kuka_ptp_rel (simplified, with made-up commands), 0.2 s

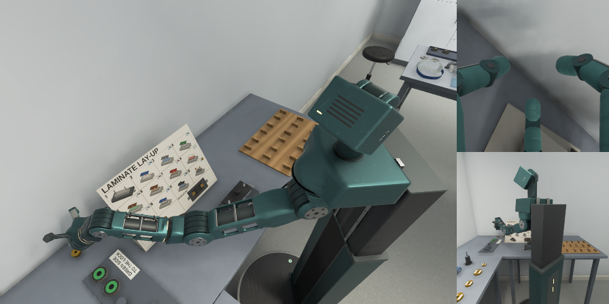R joints -1 63 52 -3 -68 96, 804 -98 137, 50 -67 -55, -53 -73 42, 55, tips 0 -35 153, 31 18 153, -31 18 152. Torso joints 615. Base. Camera 331 383 934, -5 -69 -72, -100 8 -1

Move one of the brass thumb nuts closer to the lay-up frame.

PTP_REL {A1 0.01, A2 -0.06, A3 -0.34, A4 0.00, A5 0.39, A6 0.02}
GRIP(55.1)
SET_torso({t1 -17.9})
